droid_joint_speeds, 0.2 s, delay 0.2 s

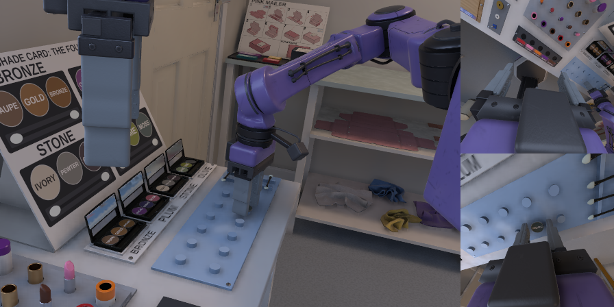R joints 69 104 91 135 -76 -86 93, 317 -386 20, 0 0 -100, -57 -82 0, 36. L joints 146 -5 38 72 11 -93 67, 514 0 294, 0 0 -100, 0 -100 0, 94. Torso joints 624. Base. Camera 480 336 409, -16 -92 -37, -99 13 10

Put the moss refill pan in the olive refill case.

[0.00, 0.00, 0.00, -0.01, 0.00, 0.00, -0.01, 0.76, 0.00, 0.00, 0.00, 0.00, 0.00, 0.00, 0.00, 0.00, 0.000, 0.000, 0.000, 0.00]
